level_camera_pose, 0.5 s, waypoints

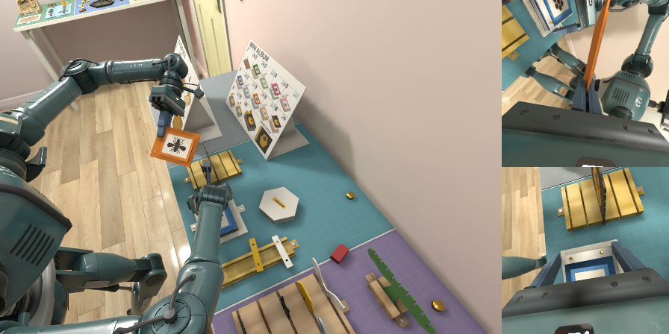R -176 667 471, -24 77 59, 92 0 39, 94. L -286 494 573, -16 49 -85, -20 -86 -46, 2. Base. Camera 711, -5 75 66, 100 7 0
R456667368476577559592500539094 L428623393484549415480414454002 B500500500

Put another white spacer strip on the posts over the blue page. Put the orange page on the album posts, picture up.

R456668368476577559592500539109 L428623393484549415480414454000
